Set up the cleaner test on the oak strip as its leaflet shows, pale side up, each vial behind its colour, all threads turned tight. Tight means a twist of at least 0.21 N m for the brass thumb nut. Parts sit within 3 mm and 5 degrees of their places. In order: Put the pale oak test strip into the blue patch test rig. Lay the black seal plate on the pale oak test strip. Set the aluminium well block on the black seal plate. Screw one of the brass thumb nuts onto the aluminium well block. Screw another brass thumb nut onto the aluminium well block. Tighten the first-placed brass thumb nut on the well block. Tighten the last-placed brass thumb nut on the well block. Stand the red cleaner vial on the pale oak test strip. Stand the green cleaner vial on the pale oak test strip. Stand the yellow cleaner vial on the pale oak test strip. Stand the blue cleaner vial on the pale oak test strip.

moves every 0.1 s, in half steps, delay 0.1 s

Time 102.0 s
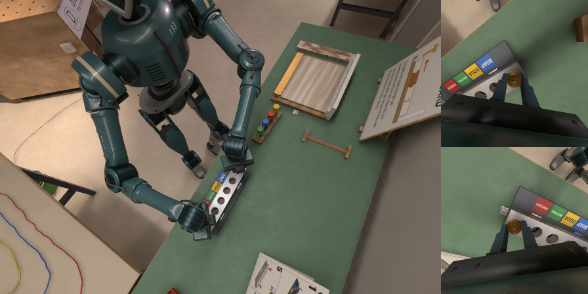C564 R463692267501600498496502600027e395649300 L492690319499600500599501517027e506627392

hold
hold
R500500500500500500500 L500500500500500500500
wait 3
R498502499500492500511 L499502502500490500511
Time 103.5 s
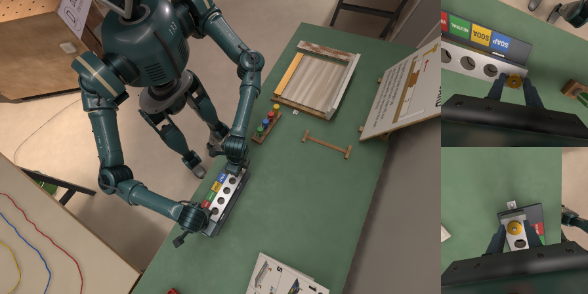C564 R462692267501600499405501531038e393643297 L492690319500600500520500598038e506629392

R500500500500386500500 L500500500500386500500
R500498500501386498500 L500500500500386500500
R500500500500386500500 L500500500500384500500
R500500500500388500500 L498502499500386500500
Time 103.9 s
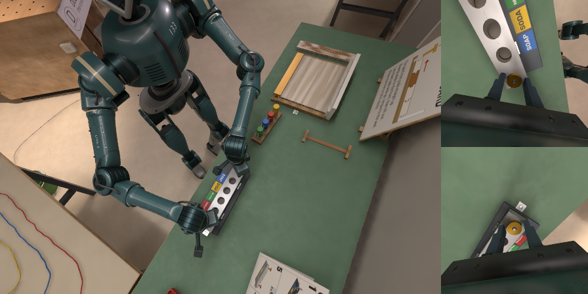C564 R462692267501600499413500450038e392640295 L492690319499600500440500580038e505630393

R500500500500388500500 L500500500500388500500e495516502
R501498498500384500500 L501500498500386500500
R500500500500384500500 L500500500500384500500
R500500500500386500500 L500500500500386500500
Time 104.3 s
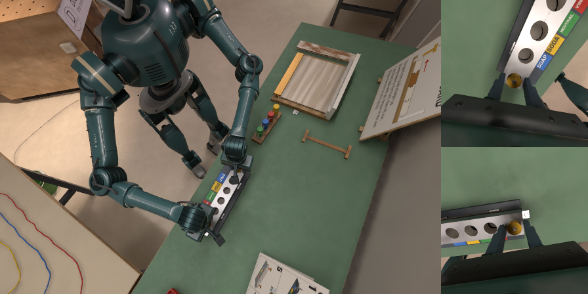C564 R462692267500600499477499403038e392637294 L492690319499600500401499510038e504633393

R500500500500384500500 L500500500500384500500
R500500500502384501500 L500500500500384500500
R500500500502388501500 L500500500501388498500
R500498500501386498500 L500500500501386498500
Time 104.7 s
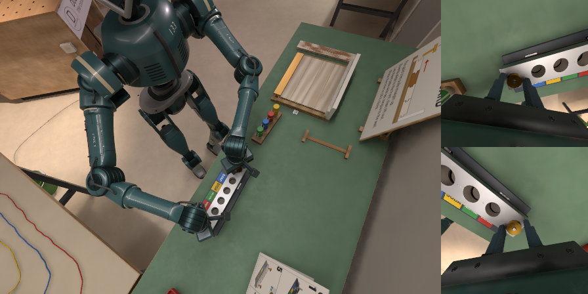C564 R462692267499600499558500418038e392635293 L492690319499600500426500433038e504635393

R500500500501386498500 L500500500500386500500
R500500500500384500500 L500500500500384500500
R500500500500386500500 L500500500500386500500
R500500500500386500500 L500500500500386500500e490518501
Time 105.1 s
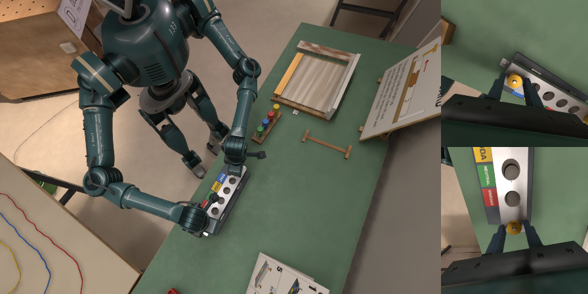C564 R462692267500600499599500488038e391633293 L492690319500600500501500400038e502637393

R500500500500388500500 L498500499500388500500
R501498498500386500500 L498500499500386500500
R500500500500394500500 L500500500500394500500
R500500500500432500500 L500500500500432500500
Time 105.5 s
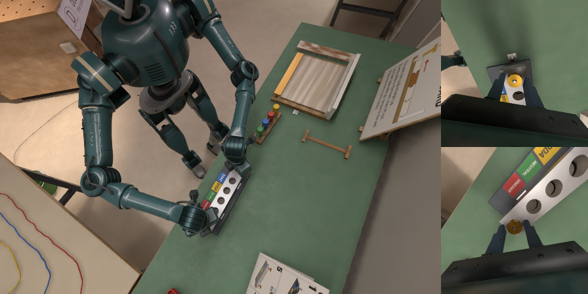C564 R462692267500600499577501563038e391631292 L492690319499600500572501431038e500641393

L500500500
R500500500500496500500
L500500500500500500500
R500500500
hold
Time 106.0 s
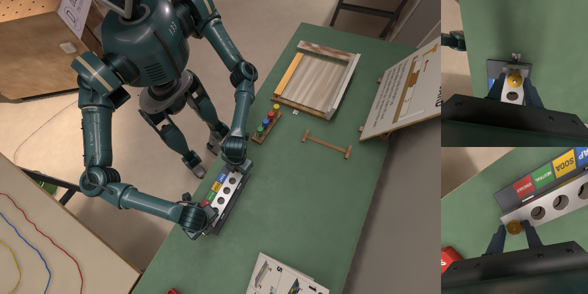C564 R462692267500600499569501572038e391631292 L492690319499600500580501440038e500641393

R500500500500502500482 L500500500500502500482
R500500500500506500500 L500500500500506500500
R500500500500518500500 L502500501500516500500
R500500500500552500500 L499500502500548500500
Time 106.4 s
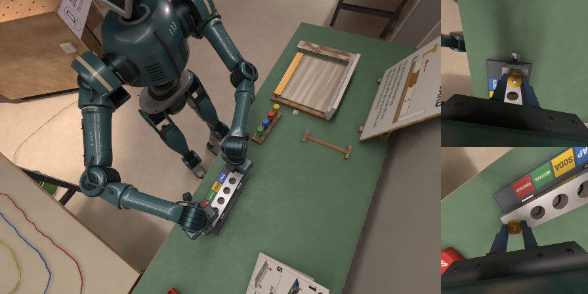C564 R462692267500600499573501568027e391631292 L492690319499600500577501436027e500641393

R500500500500586500500e502514504 L499500502501578498500
R500500500500604500500 L499500502500594500500
R500500500500608500504 L500500500500598500504
R500500500500608500500 L500500500500598500500
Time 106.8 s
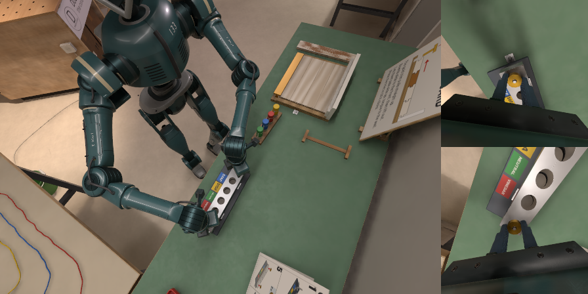C564 R462692267500600499600500505027e391633293 L492690319500600500525500403027e502638393

R500500500500606500500 L500500500500596500500
R500500500500606500500 L500502500500596500500
R500500500500606500500 L500502500500596500500
R502500501500606500500 L500502500500596500500
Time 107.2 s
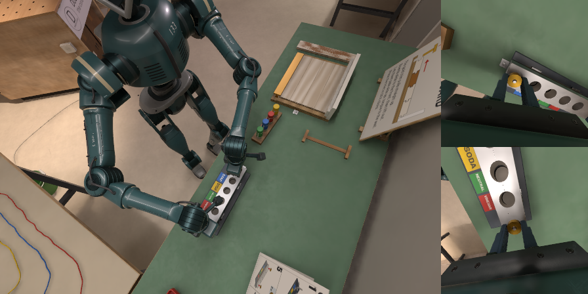C564 R462692267500600499576500435027e391635293 L492690319500600500457500410027e503636393

R502500501500606500500 L500502500500598500500e503496499
R502500501500606500500 L501502498500596500500
R503500499500606500500 L501502498500596500500
R503500499500606500500 L501502498500596500500
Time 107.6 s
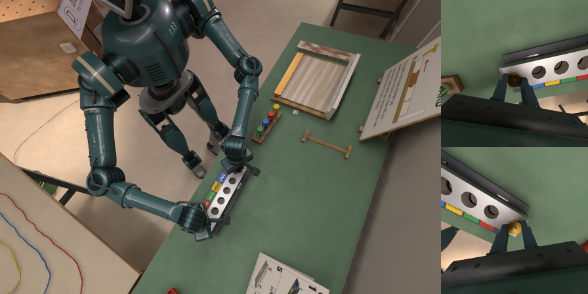C564 R462692267500600499508499400027e391637294 L492690319500600500409500459027e504634393

R503500499500608500500 L499502497500598500500
R501500498500606500500 L499502497500596500500
R501502498500606500500e505516507 L498502499500596500500
R501502498500608500500 L498502499500598500500
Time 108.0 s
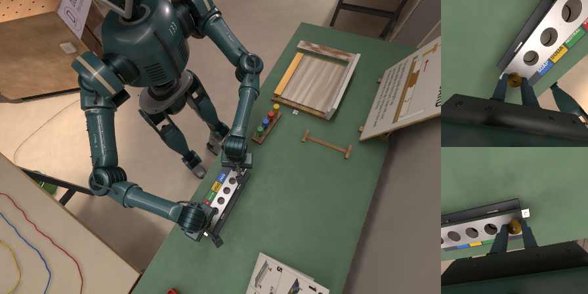C564 R462692268501600499436500423027e392639295 L492690319500600500404500528027e505632393

R501502498500606500500 L498502499500596500500
R501502498500606500500 L498502499500596500500
R501502498500606500500 L498502499500596500500e500500500
R501502498500606500500 L498502499500596500500
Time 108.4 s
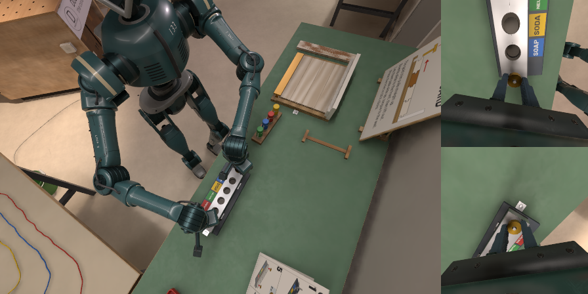C564 R462692268501600499400501490027e392642296 L492690319500600500445500583027e505630393

R499502497500600500500 L498502499500592500500
R499502497500576500500 L497502501500572500500
R499502497500550500500 L497502501500550500500
R499502497500536500500 L497502501500536500500
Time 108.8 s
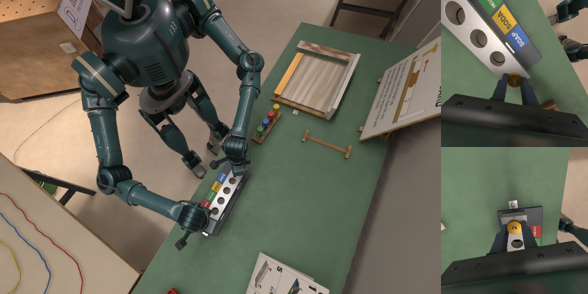C564 R463692268501600499411501545027e393644297 L492690319500600500494500600027e506629392

R499502497500530500500 L497502501500530500500
R499502497500522500500 L497502501500524500500
R499502497500514500500 L497502501501516503500
R499502497500510500500 L497502501501512503500
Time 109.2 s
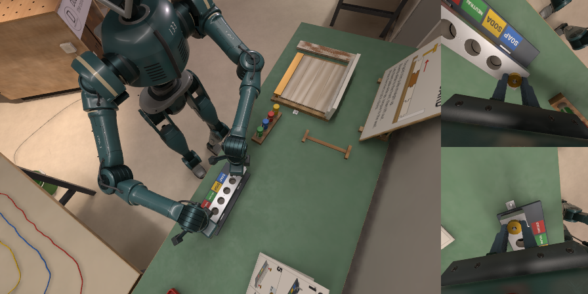C564 R463692268501600499419502559027e393644298 L492690319499600500509500600027e506629392

R499502497500510500500 L497502501500512500500
R499502497500510500500 L497502501500512500500
R499502497500510500500 L497502501500512500500
R499502497500508500500 L497502501500510500500
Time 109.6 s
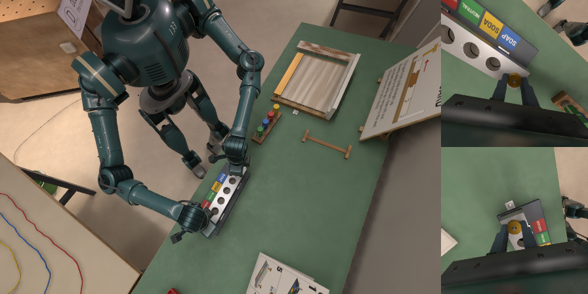C564 R463692268501600499423502564027e393644298 L492690319500600500515500599028e506629392

R499502497500508500500 L497502501502510501500
R499502497500506500500 L497502501502508501500
R499502497500506500500 L497502501500508500500
R499502497500508500500 L499502502500508500500
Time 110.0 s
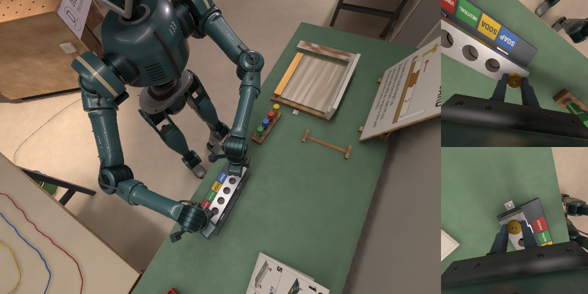C564 R463692268501600499425502566027e393645298 L492690319500600500520500598028e506629392

L499502502500508500500
R499502497500504500500
hold
hold
R499502497500502500517 L500502500502502501516
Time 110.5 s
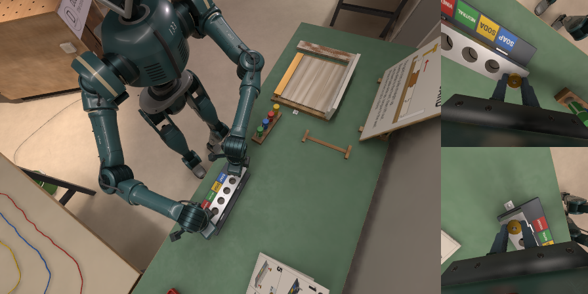C564 R463692268501600499427502568027e393645298 L492690319500600500522500598028e506629392

hold
L500502500500502500500
hold
hold
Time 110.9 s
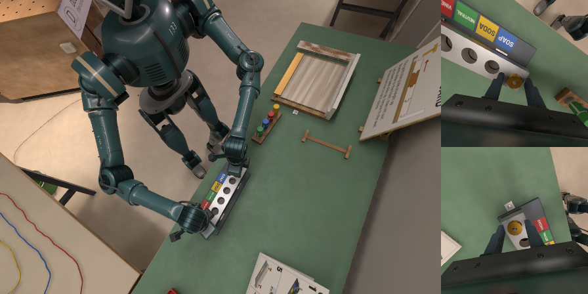C564 R463692267501600499427502569044e393645298 L492691319499600500523500597044e506629392

hold
R500498500500484500500 L500496500500482500500
R500494500500452500500 L500490500500452500500
R500490500500424500500 L500484500500426500500
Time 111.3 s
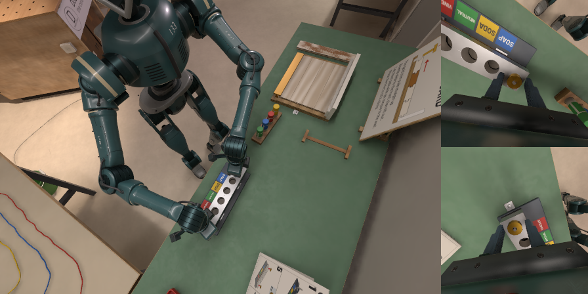C564 R463692267501600499422502562044e393644297 L492690319499600500514500599044e506629392

R499490502500406500500 L501480498499408502500
R500490500501398498500 L501480498499398502500
R500490500501394498500e496490495 L500480500500396500500
R500488500501392498500 L500482500500400500500
